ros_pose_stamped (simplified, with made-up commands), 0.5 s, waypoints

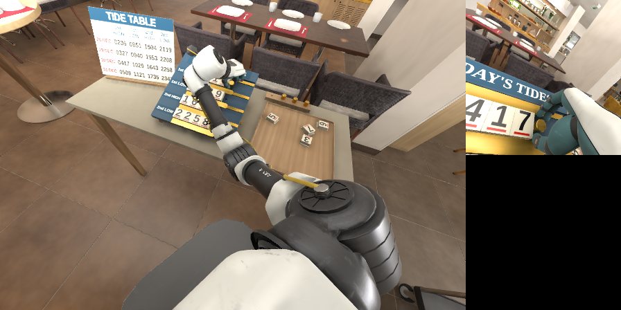R 582 -476 140, 17 -30 -94, 17 -93 33, 28, tips 15 26 124, 24 68 125, 7 68 125, -10 42 57, -22 41 52. Base. Head -40 50. Camera 119 -54 531, 38 -41 -83, -64 -77 9
pose: {position: {x: 0.5822, y: -0.4764, z: 0.1405}, orientation: {x: 0.979, y: 0.099, z: 0.073, w: 0.163}}
gripper: {position: 0.0277}
thumb: {thumb_x: 0.0146, thumb_y: 0.0256, thumb_z: 0.1238}
index: {index_x: 0.0238, index_y: 0.0682, index_z: 0.1255}
middle: {middle_x: 0.0071, middle_y: 0.0683, middle_z: 0.1248}
ring: {ring_x: -0.0098, ring_y: 0.0416, ring_z: 0.0574}
little: {little_x: -0.0219, little_y: 0.0407, little_z: 0.0517}
base: {forward: 0.0000, left: 0.0000, turn_left: 0.000}
head: {pan: -0.698, tilt: 0.872}

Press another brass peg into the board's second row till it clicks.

pose: {position: {x: 0.5608, y: -0.5154, z: 0.2146}, orientation: {x: 0.985, y: 0.078, z: 0.051, w: 0.146}}
gripper: {position: 0.0312}
thumb: {thumb_x: 0.0148, thumb_y: 0.0241, thumb_z: 0.1249}
index: {index_x: 0.0238, index_y: 0.0702, index_z: 0.1255}
middle: {middle_x: 0.0061, middle_y: 0.0703, middle_z: 0.1258}
ring: {ring_x: -0.0098, ring_y: 0.0414, ring_z: 0.0649}
little: {little_x: -0.0216, little_y: 0.0386, little_z: 0.0592}
base: {forward: -0.0002, left: 0.0002, turn_left: 0.000}
head: {pan: -0.695, tilt: 0.870}
